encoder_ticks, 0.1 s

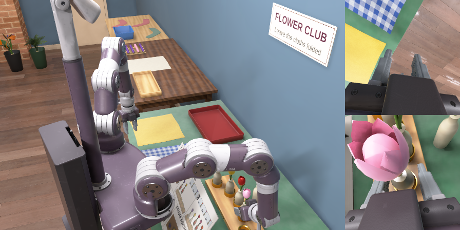R joints 31 64 15 93 -108 -49 11, 442 -231 69, 25 69 -68, 94 -34 0, 56. L joints 50 24 22 119 -1 14 -139, 256 423 168, 0 0 -100, -100 -2 0, 40. Torso joints 795. Base. Camera -241 -807 1074, 44 72 -53, 84 -54 -3
2402,2774,2218,3105,816,1489,2170,56,2619,2325,2301,3405,2041,2209,470,40,795,0,0,2048

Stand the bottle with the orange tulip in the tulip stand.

2413,2768,2215,3109,802,1486,2175,56,2619,2325,2302,3405,2041,2208,470,40,795,0,0,2048
